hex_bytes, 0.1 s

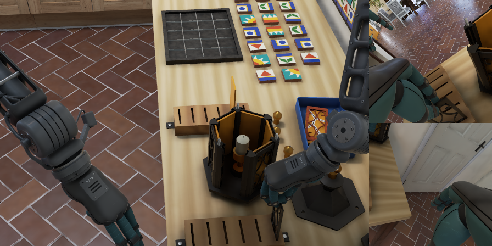R -125 747 511, 1 100 0, 77 -1 -63, 96, tips 15 -12 123, 21 106 124, 4 106 125, -13 107 122. L 195 808 625, 0 100 0, 100 0 8, 0, tips 15 -38 124, 23 -52 126, 7 -52 125, -10 -40 61. Base. Camera 1752, 0 69 72, 100 0 0

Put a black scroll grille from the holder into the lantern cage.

8008008008008008000008008008008008008008008008008008008008008027D3800800800FFF8008008008008008008008008008007F97EB800800800
